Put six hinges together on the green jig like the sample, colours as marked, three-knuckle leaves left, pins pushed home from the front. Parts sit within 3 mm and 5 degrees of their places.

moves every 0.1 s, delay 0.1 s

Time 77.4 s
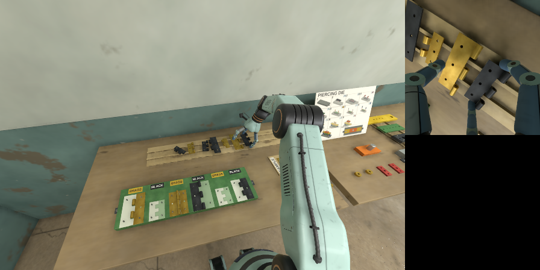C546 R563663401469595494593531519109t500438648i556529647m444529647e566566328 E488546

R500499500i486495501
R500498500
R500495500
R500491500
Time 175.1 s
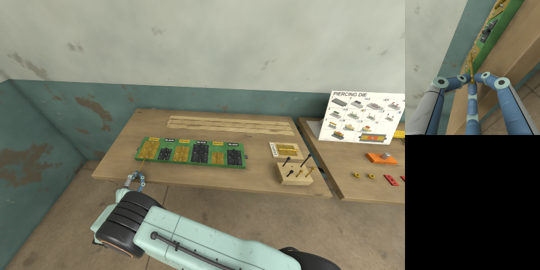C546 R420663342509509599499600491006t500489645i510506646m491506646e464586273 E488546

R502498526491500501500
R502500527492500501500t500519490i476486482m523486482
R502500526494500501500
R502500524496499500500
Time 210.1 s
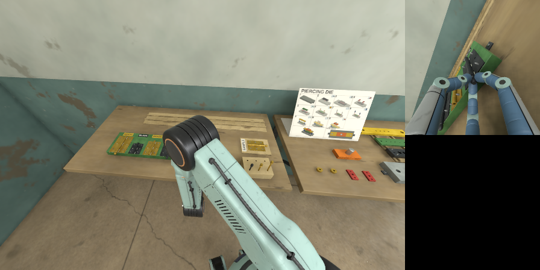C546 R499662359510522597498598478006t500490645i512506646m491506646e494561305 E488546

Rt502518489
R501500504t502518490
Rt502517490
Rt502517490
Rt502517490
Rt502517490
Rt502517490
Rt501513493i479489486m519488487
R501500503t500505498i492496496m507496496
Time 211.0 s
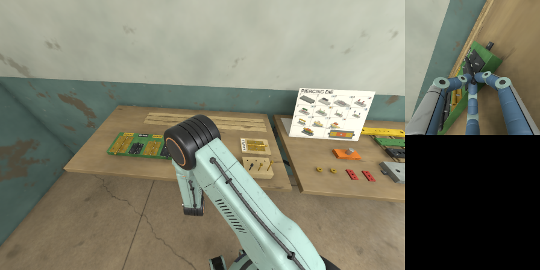C546 R499662360510522597498597478006t500490645i511507646m491506646e494561306 E488546

R501500501t500499500i501500500m499500500
Rt500497500i503501500m497501500
Rt500495500i504502500m496502500
R500501501t500493500i505503500m493504500
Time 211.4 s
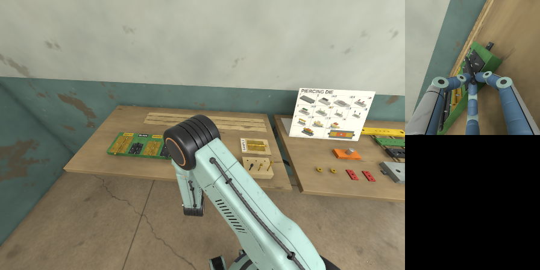C546 R499662359510522597498597478012t500487645i513508646m489507646e494561305 E488546

Rt500494501i506503501m493504501
R500500500t500497501m493504501
R499499498i504502501m494503501
R499499495
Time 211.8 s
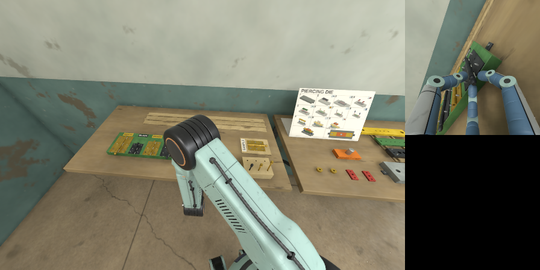C546 R499662359510522597498597478024t500481646i518511647m482511647e494561305 E488546

R499498490i499499500m500499500
R499497486i498499500m502498500
R498496484i497499500m503498500
R498498490i498499500
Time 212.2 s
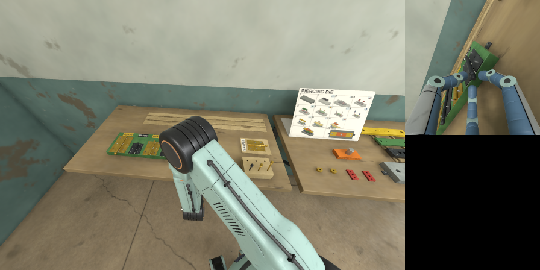C546 R498660354510522597498597478023t500481647i518510647m482510647e491560302 E488546

hold
R500500500
hold
R500499499
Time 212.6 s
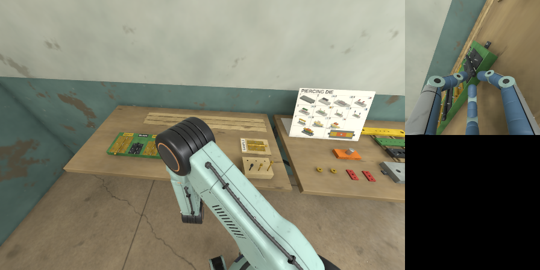C546 R498660353510522597498597478021t500481647i516510647m483509647e491560301 E488546

R501495498
R502489497500502499500
R508480495499511494500
R515474493497522488500
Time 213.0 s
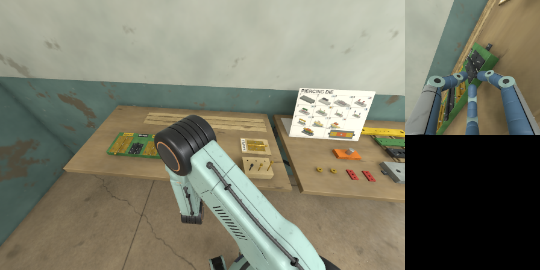C546 R500656351517522596501597477021t500481647i516509647m483509647e491555298 E488546

R523473494493534483500
R530478495487542482500
R534483497481546486500
R535487499478546493500
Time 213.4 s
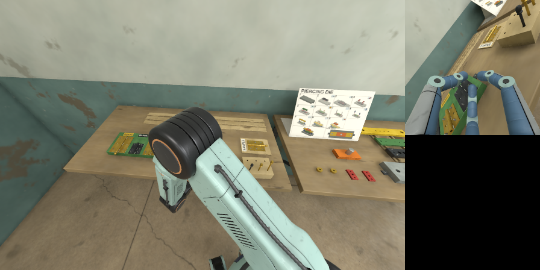C546 R514646349570526567506591459021t500481647i516509647m483509647e495547295 E488546

R537489501475545501500
R538489502474544509500
R540489503477542519500
R542489503481539527500
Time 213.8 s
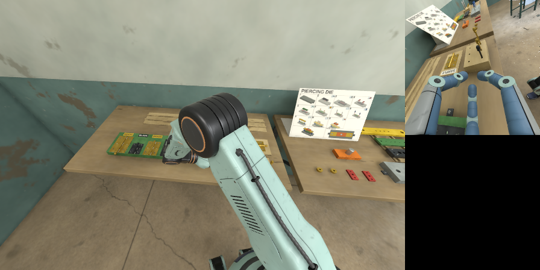C546 R531641347587549500461568438021t500482647i516509647m483509647e510544305 E488546

R545487501488533534500
R549486499497529539500
R552486497509524542500
R556486496519520541500
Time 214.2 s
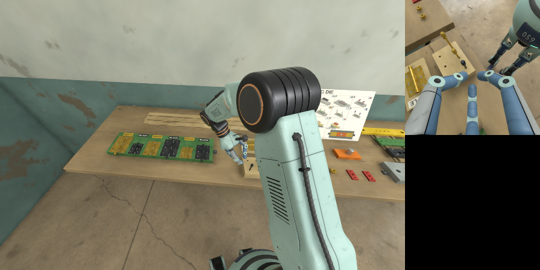C546 R550637346539586467411527463021t500482646i516509647m483509647e539528301 E488546

R559488494527515534500
R559490494530511524500
R552494495521506512500
R542499497509502504500
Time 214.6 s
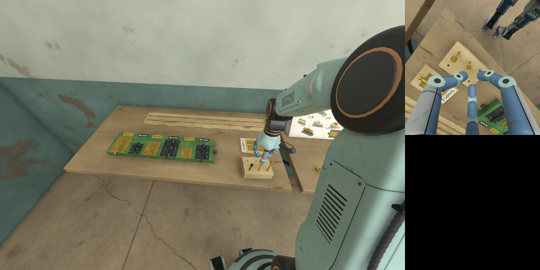C546 R573633345500600499401500484021t500482647i516509647m483509647e555515282 E488546

R528503500
R516503500
R508502499
hold
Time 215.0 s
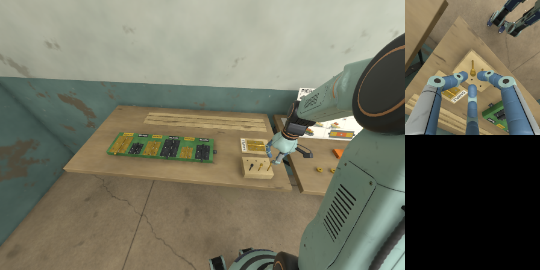C546 R582634345499600500401499484021t500482647i516509647m483509647e559515282 E488546

hold
hold
hold
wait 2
R498505500
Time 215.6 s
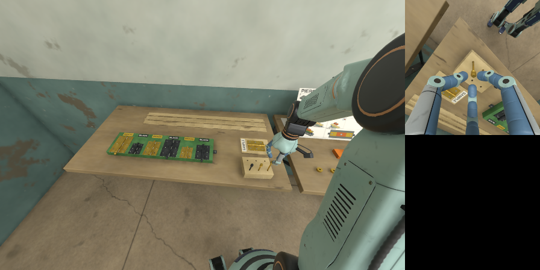C546 R582634345500600500401500484021t500482647i516509647m483509647e559516282 E488546

R496510501
R497513501
R499512500t500505500i495497500m505498500
R500509500
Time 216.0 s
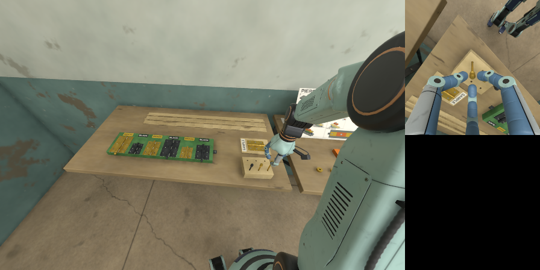C546 R580638345500600500401500484021t500482647i516509647m483509647e559517285 E488546

R500506500t500505500i495497500m505497500
Rt500505500i495497500m505497500
Rt500505500i495497500m505497500
Rt500501500i498499499m502499499
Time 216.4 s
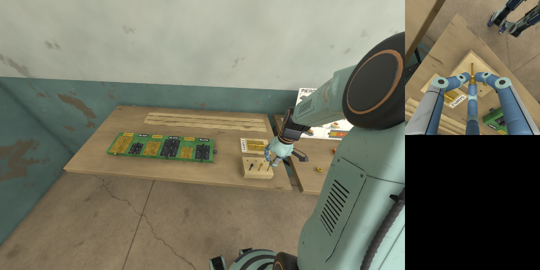C546 R580640345500600500401500484010t500487647i511507648m488507647e559517286 E488546

Rt500508495i488493492m511493492
R500501500t500516490i479488484m521488485
Rt500521487i474485479m526485480
R500499500
